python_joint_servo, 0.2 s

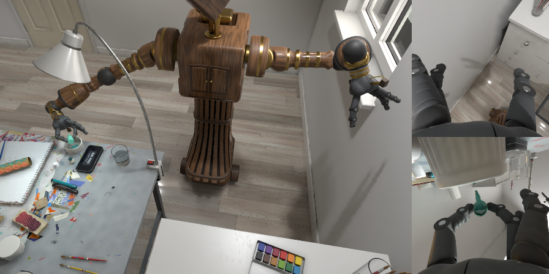R joints 9 62 29 -33 97 -14, 448 -663 99, 69 71 -13, -70 71 13, 21, tips 0 -20 145, 23 78 145, 0 18 146, -23 78 145. L joints 38 94 108 -110 104 -54, 448 624 484, 45 46 -77, 55 -82 -17, 126, tips 0 76 145, 23 -102 129, 0 -74 147, -23 -102 129. Torso joints 658. Camera 1242 157 1179, -64 -10 -76, -16 99 1
right.servo_j([0.152, 1.076, 0.508, -0.581, 1.694, -0.237])
right.gripper.move(0.021)
right.move_thumb(0.000, -0.020, 0.145)
right.move_index(0.023, 0.078, 0.145)
right.move_middle(0.000, 0.018, 0.146)
right.move_ring(-0.023, 0.078, 0.145)
left.servo_j([0.671, 1.644, 1.890, -1.920, 1.819, -0.934])
left.gripper.move(0.126)
left.move_thumb(0.000, 0.076, 0.145)
left.move_index(0.023, -0.102, 0.129)
left.move_middle(0.000, -0.074, 0.147)
left.move_ring(-0.023, -0.102, 0.129)
torso.move(0.658)

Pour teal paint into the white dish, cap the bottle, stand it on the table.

right.servo_j([0.150, 1.107, 0.562, -0.680, 1.678, -0.205])
right.gripper.move(0.006)
right.move_thumb(0.000, -0.004, 0.139)
right.move_index(0.023, 0.079, 0.145)
right.move_middle(0.000, -0.005, 0.136)
right.move_ring(-0.023, 0.079, 0.145)
left.servo_j([0.688, 1.622, 1.890, -1.938, 1.840, -0.943])
